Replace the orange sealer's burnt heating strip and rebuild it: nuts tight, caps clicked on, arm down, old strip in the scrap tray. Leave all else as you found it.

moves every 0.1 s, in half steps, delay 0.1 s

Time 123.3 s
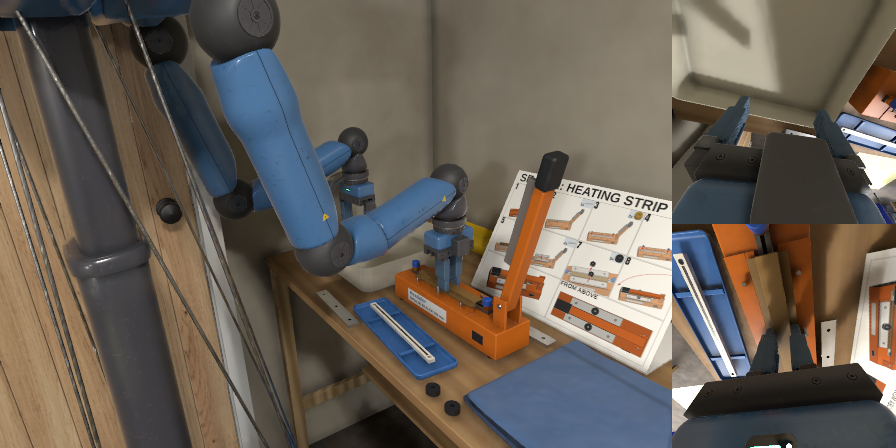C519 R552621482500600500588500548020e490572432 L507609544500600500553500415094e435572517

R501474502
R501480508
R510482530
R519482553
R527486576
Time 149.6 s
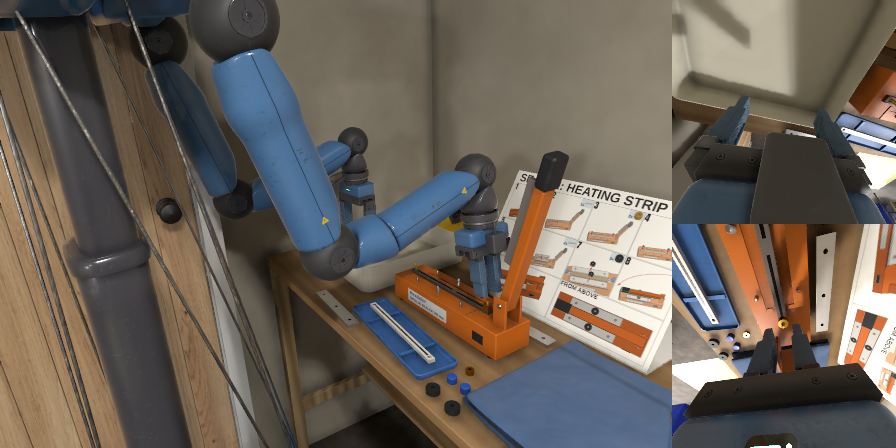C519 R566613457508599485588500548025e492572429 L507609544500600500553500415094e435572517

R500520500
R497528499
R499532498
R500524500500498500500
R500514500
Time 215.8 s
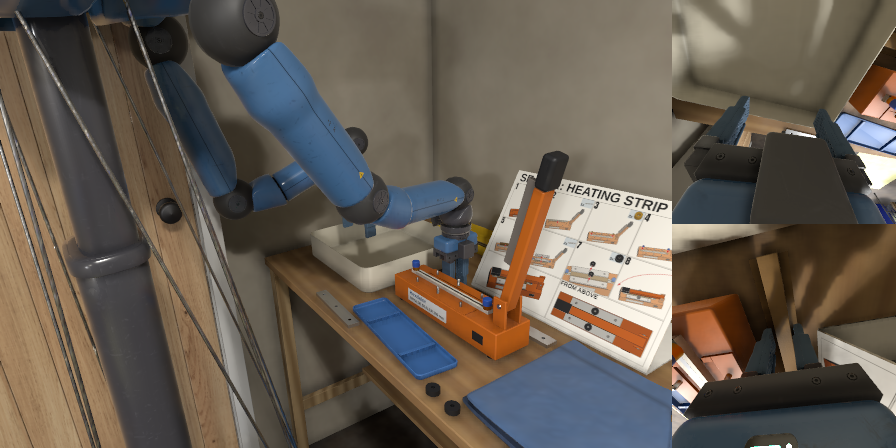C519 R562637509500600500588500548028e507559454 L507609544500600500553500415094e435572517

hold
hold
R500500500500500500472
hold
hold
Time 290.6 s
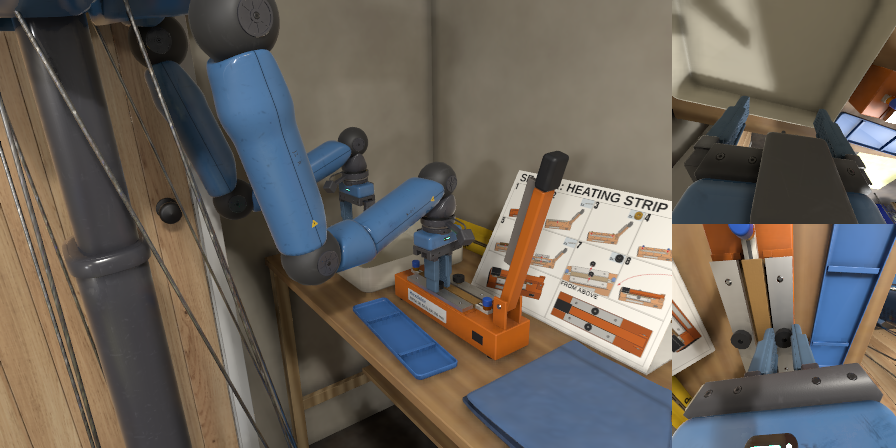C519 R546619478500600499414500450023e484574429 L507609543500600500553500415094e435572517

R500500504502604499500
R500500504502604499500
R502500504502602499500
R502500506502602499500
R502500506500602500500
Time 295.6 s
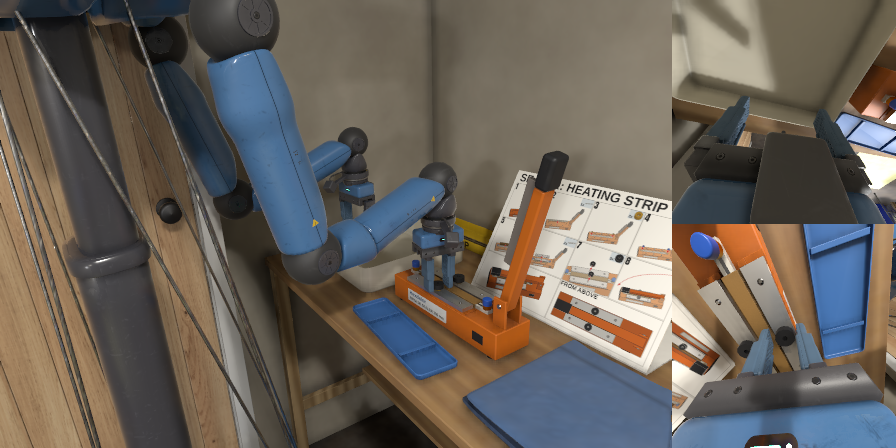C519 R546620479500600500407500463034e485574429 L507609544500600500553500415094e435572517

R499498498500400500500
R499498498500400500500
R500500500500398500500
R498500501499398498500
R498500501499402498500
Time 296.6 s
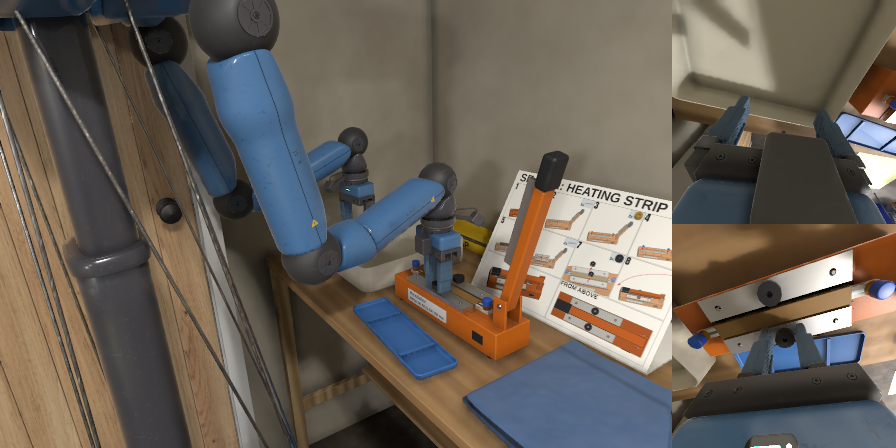C519 R546619479500600500540500408034e484574429 L507609544500600500553500415094e435572517

hold
R500500500500500500481
hold
hold
hold
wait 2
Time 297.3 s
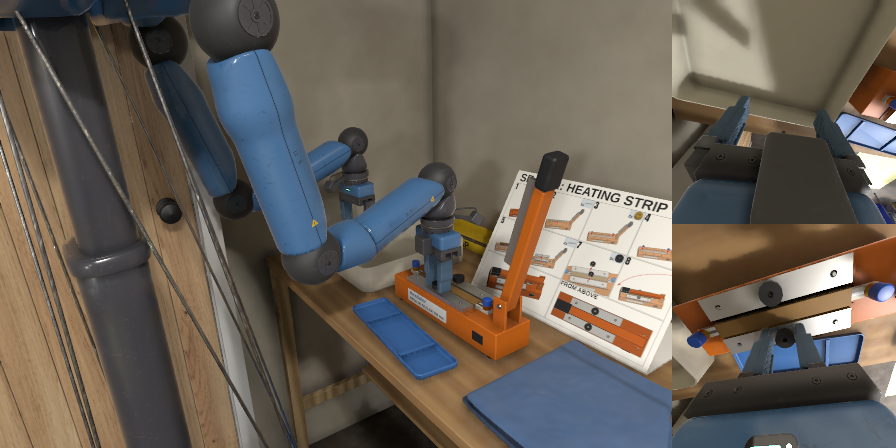C519 R546620478500600500540500409026e484574429 L507609544500600500553500415094e435572517

hold
hold
R498500501500512500500
R498500501500532500500
R498500501500558500500
R498500501502582499500
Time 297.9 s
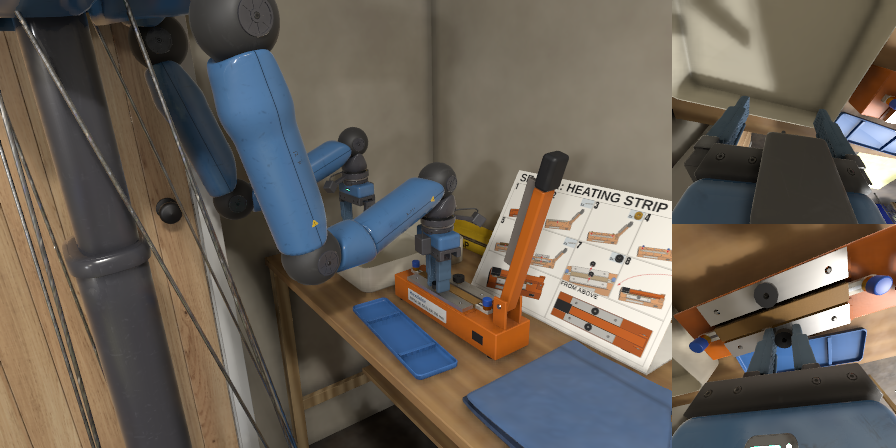C519 R546620478500600500530500405024e484574429 L507609544500600500553500415094e435572517

R498500501502596499500
R499500503500602500500
R499500503501602502500
R499500503502602499500
R499500503500602500500
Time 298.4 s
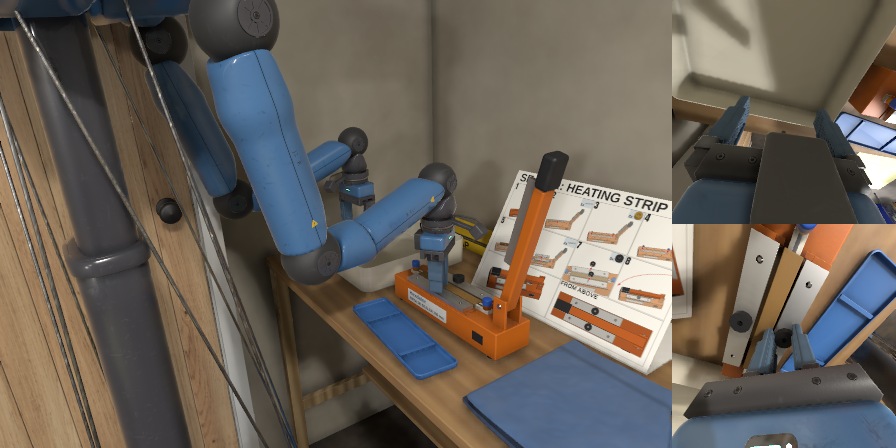C519 R546620478500600500447500416024e484574429 L507609543500600500553500415094e435572517

R500500504502602499500
R500500504502602499500
R500500504502602499500
R500500504502604499500
R500500506502604499500
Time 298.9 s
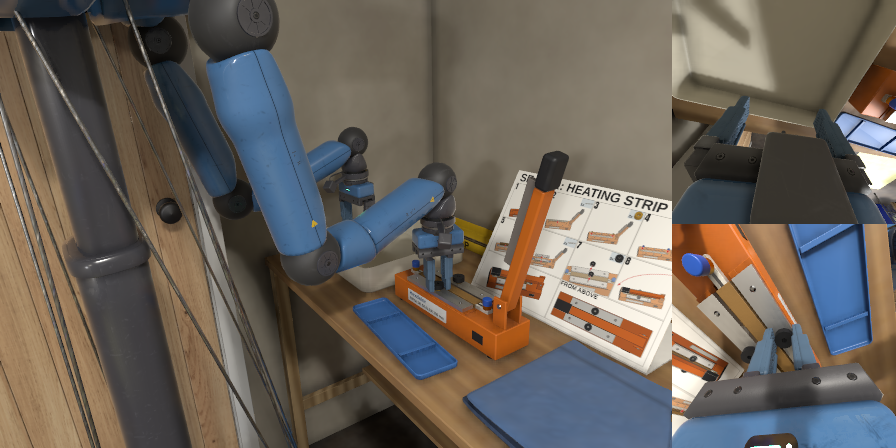C519 R545620478500600499400500495024e484574429 L507609543500600500553500415094e435572517

R502500506502602499500
R502500506502602499500
R502500506502602499500
R504500505499602498500
R504500505499602498500
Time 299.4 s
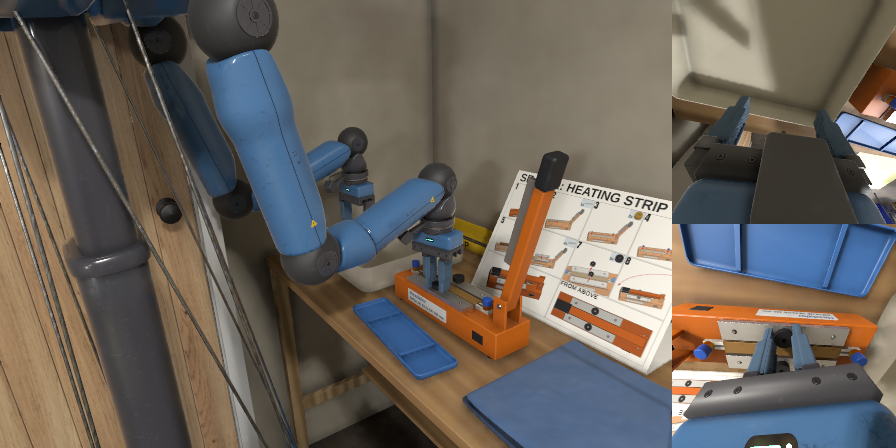C519 R545620478499600500439500579024e484574429 L507609543500600500553500415094e435572517

R504500505501602497500
R503500503501602497500
R503500503501604497500
R503500503499604498500
R503500503500602500500
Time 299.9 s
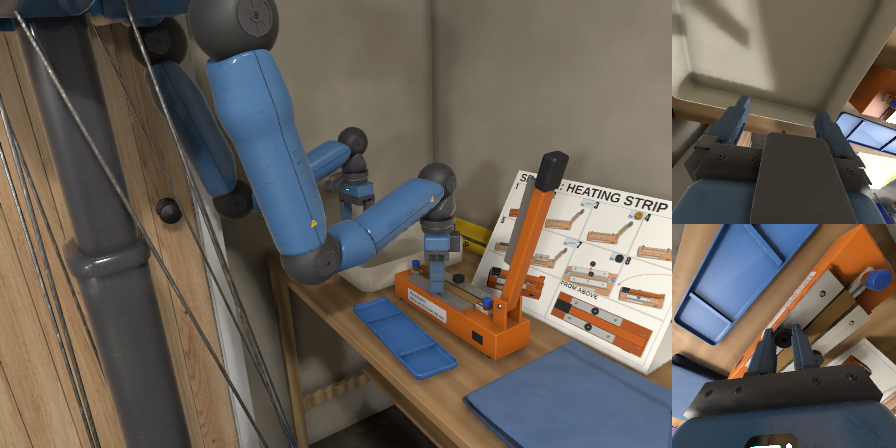C519 R545620478499600500530500595024e484574429 L507609544500600500553500415094e435572517

R503500501500602500500
R503500501499602498500
R503500501499602498500
R503500501500602500500
R502500499500602500500
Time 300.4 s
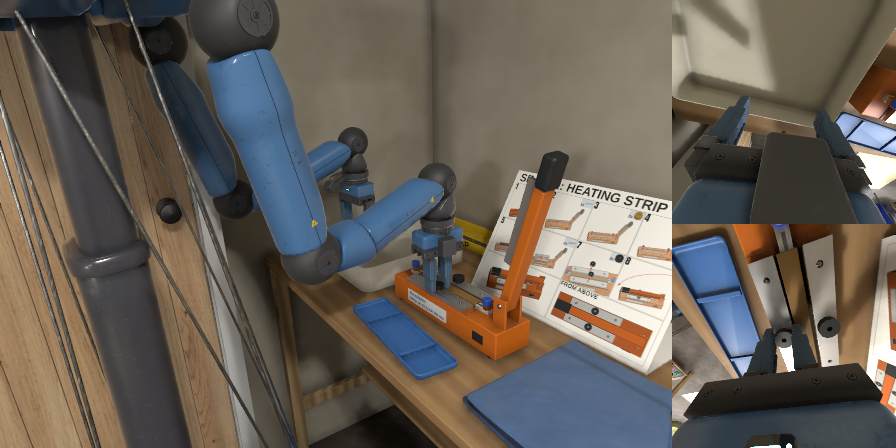C519 R545620479500600500595500530024e484574429 L507609544500600500553500415094e435572517

R502500499500602500500
R500500500500590500500
R500500500500568500500
R500500500500544500514
R500500500500520500510
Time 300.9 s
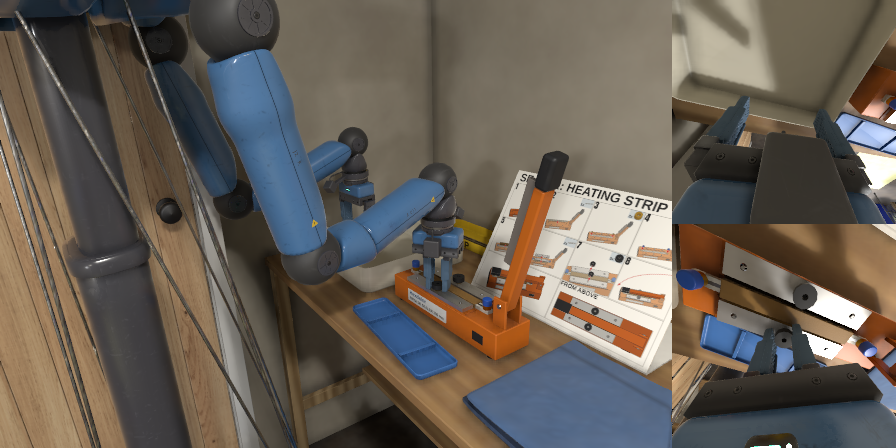C519 R546620478500600500585500448024e484574429 L507609544500600500553500415094e435572517

hold
hold
hold
hold
R500498500500488500500
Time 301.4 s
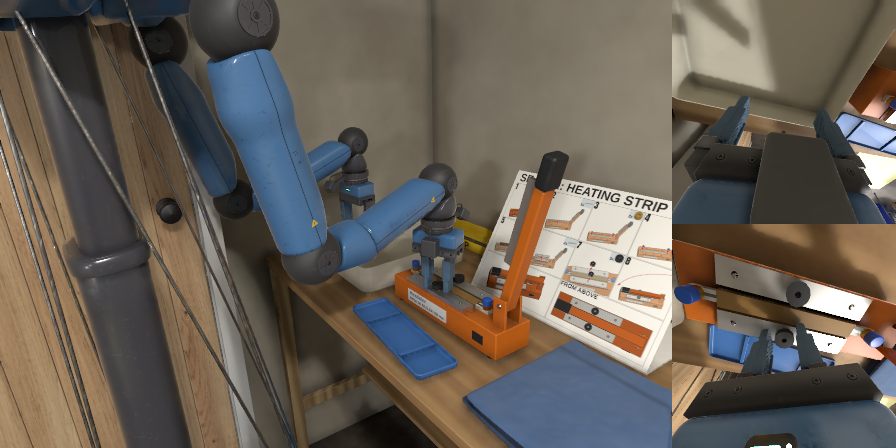C519 R546620479500600500581500441034e484574429 L507609544500600500553500415094e435572517

R500498500500468500500
R500498500500442500500
R500500500500418500500
R500500500500404500500
R500500500500400500500
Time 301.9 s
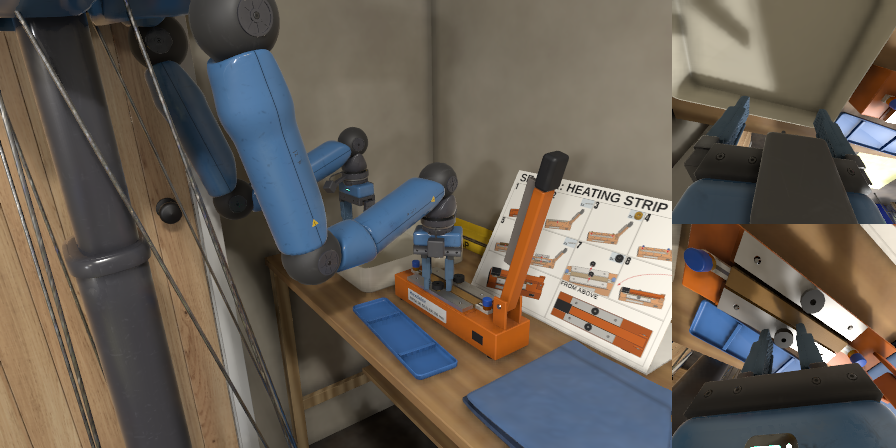C519 R546620479500600500598500478034e485574429 L507609544500600500553500415094e435572517

R497500499500400500500
R497500499500398500500
R500498500500398500500
R500498500500400500500
R500500500500400500500
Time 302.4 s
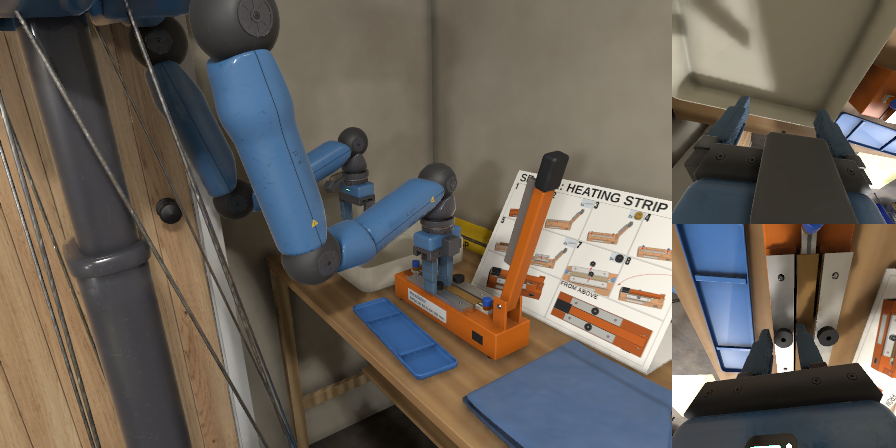C519 R546620478500600500574500568034e484574429 L507609544500600500553500415094e435572517

R500500500500398500500
R500500500500398500500
R500500500500400500500
R500500500500400500500
R500498500500400500500
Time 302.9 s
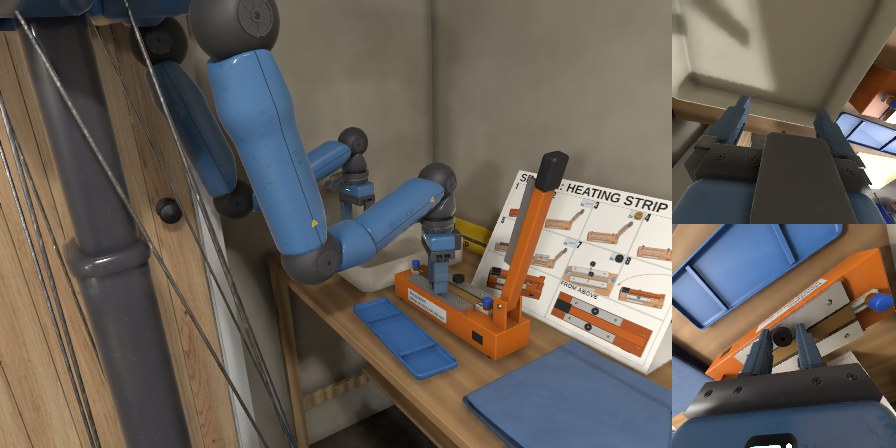C519 R546620479500600500487500599034e484574429 L507609544500600500553500415094e435572517

R500498500500400500500
R500500500500398500500
R499500498500398500500
R499500498500400500500
R500500500500400500500
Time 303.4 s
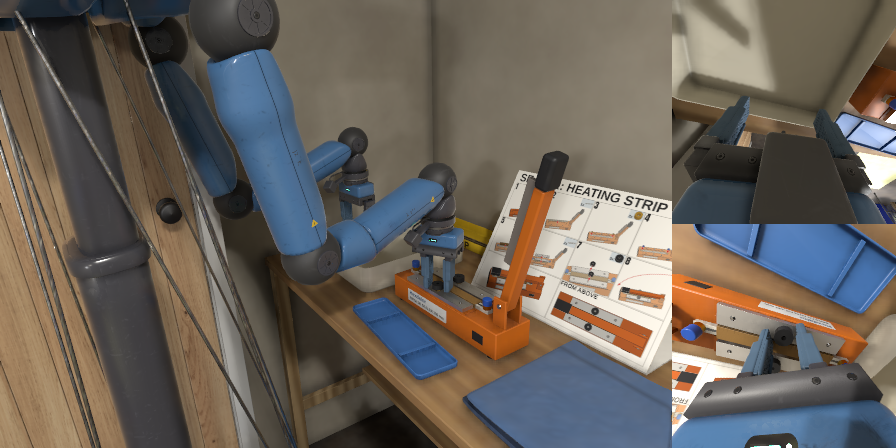C519 R546620478500600500411500546034e484574429 L507609544500600500553500415094e435572517

R500500500500398500500
R500498500500398500500
R500498500500400500500
R500500500499400498500
R500500500499398498500
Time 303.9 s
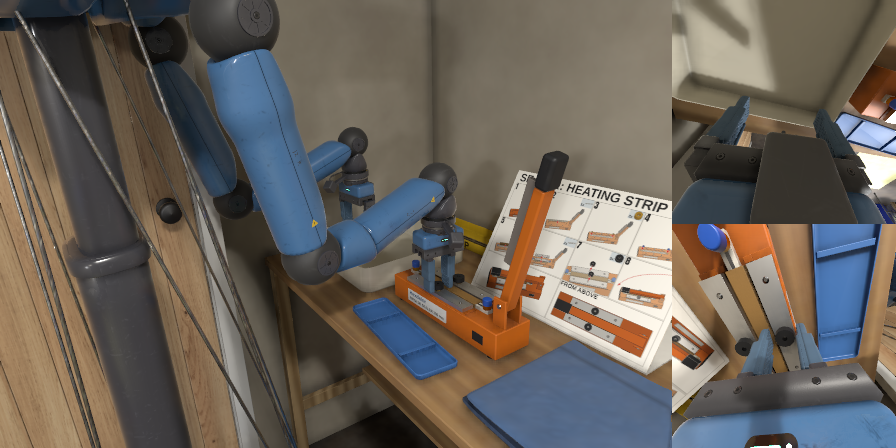C519 R546620478500600500411500454034e484574429 L507609544500600500553500415094e435572517

R498500501500398500500
R498498501500400500500
R500500500500400500500
R500500500500398500500
R500500500500410500500
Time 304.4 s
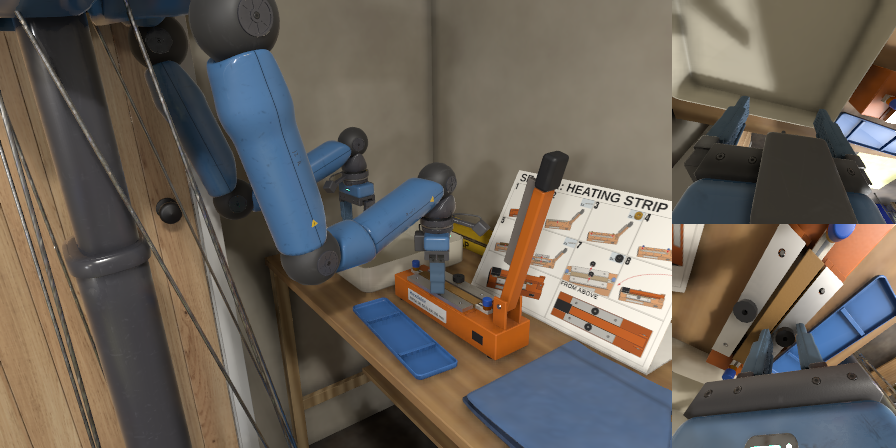C519 R546620479500600500487500401034e484574429 L507609544500600500553500415094e435572517

R500498500500432500500
R500498500500456500500
hold
R500500500500496500500
hold
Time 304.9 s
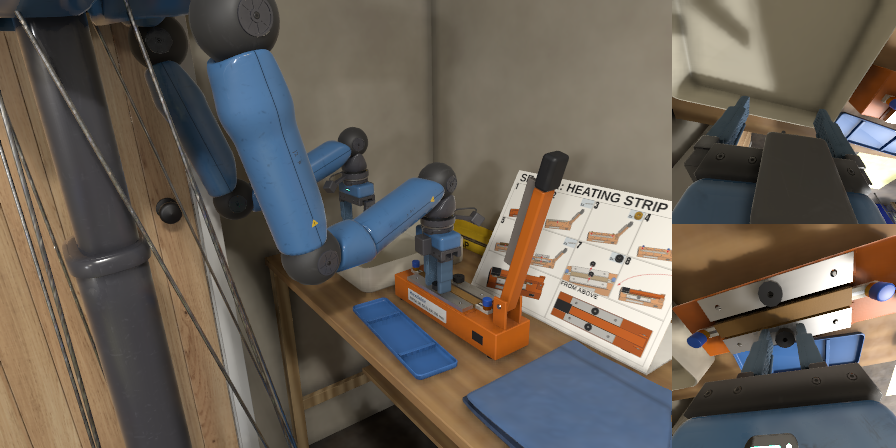C519 R546620479500600500540500408034e484574429 L507609544500600500553500415094e435572517

hold
R499500498500500500481
hold
hold
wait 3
R499498503500512500500
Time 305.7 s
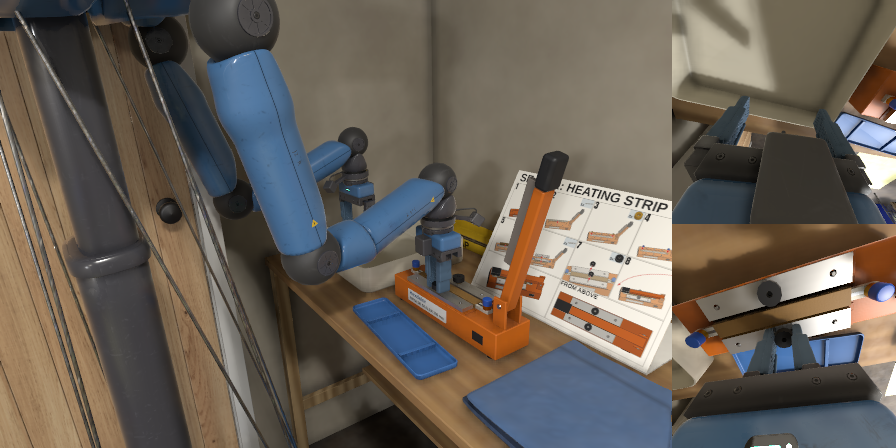C519 R546620478500600500541500409024e484574429 L507609544500600500553500415094e435572517

R499498503500532500500
R499498503500558500500
R499498503500582500500
R499498503500598500500
R499498503500602500500
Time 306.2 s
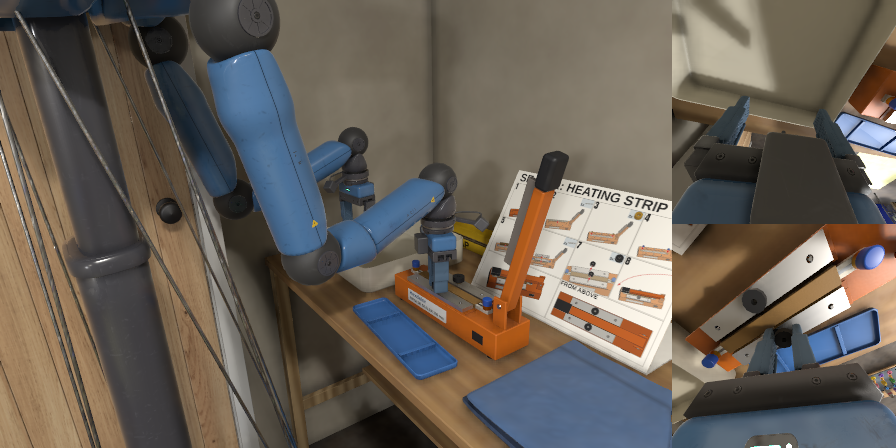C519 R546620478500600500501500400024e484574429 L507609543500600500553500415094e435572517

R499498503500602500500
R499498503500602500500
R499498503500602500500
R500498504500602500500
R500498504500604500500
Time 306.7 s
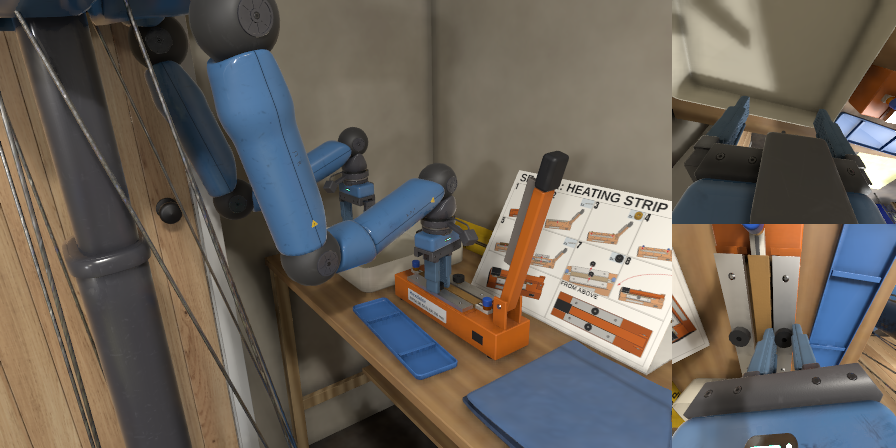C519 R546620478500600500418500442024e484574429 L507609543500600500553500415094e435572517

R500498504500604500500
R502498504500602500500
R502498504500602500500
R502498504500602500500
R502500504502602499500
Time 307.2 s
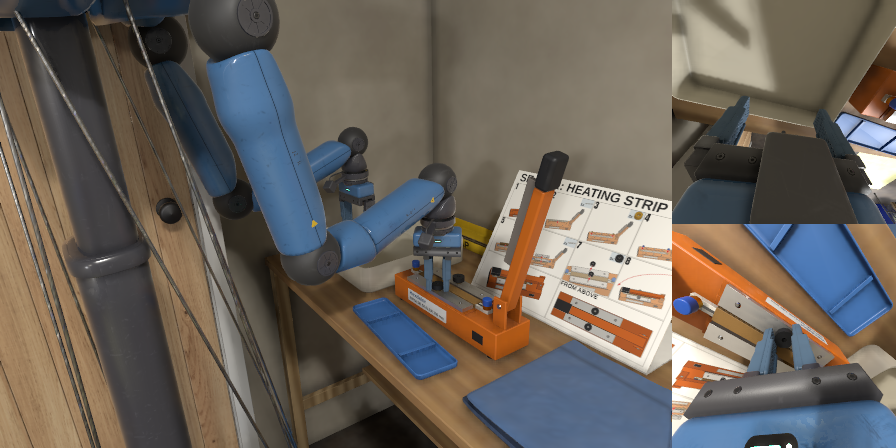C519 R545620478500600500406500534024e484574429 L507609544500600500553500415094e435572517

R502498504501602497500
R502498504499602498500
R502498504500604500500
R503498503500604500500
R503498503500602500500
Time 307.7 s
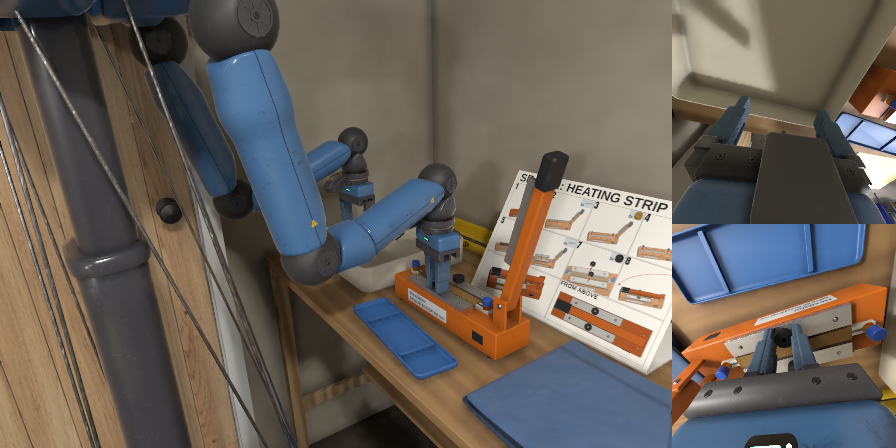C519 R545620478499600500474500597024e484574429 L507609544500600500553500415094e435572517

R503498503499602498500
R503498503499604498500
R503500501500606500500
R503500501500594500500
R501498502500574500500
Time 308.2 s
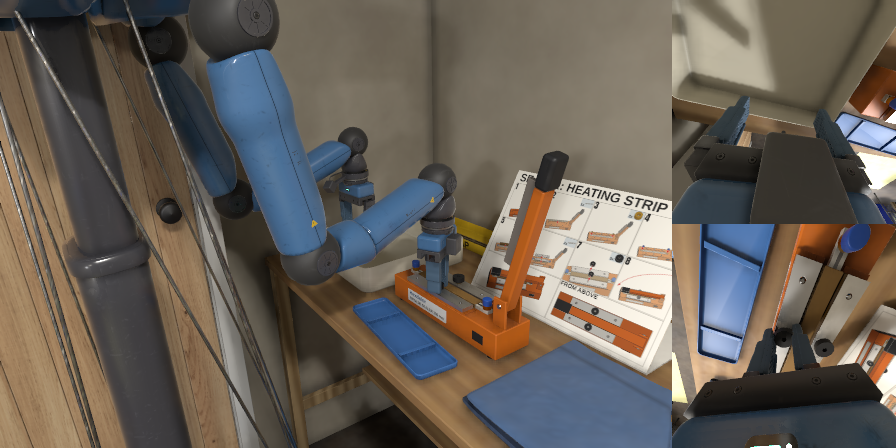C519 R545620478500600500564500577025e484574429 L507609544500600500553500415094e435572517

R501498502500546500500
R501498502502520499500
hold
R503498501499502498490
hold
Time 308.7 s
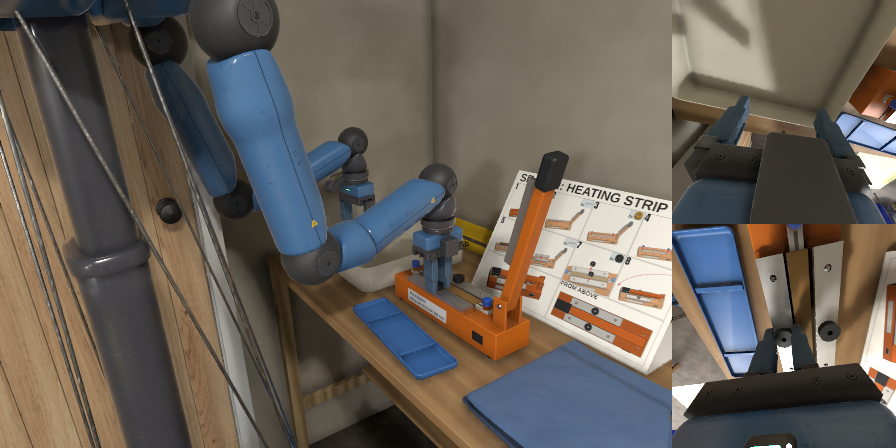C519 R545620478499600500587501549023e484574429 L507609544500600500553500415094e435572517

hold
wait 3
R501498502500516500500
R501498502500528500500
R501498502500534500500
R501498502500534500500
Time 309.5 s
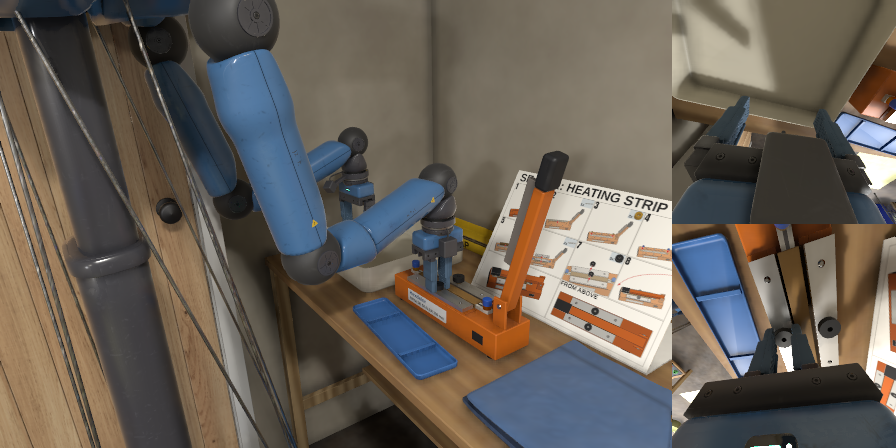C519 R545620478499600500592501538023e484574429 L507609544500600500553500415094e435572517

R503498501499522498500
hold
R503498501502506499500
hold
hold
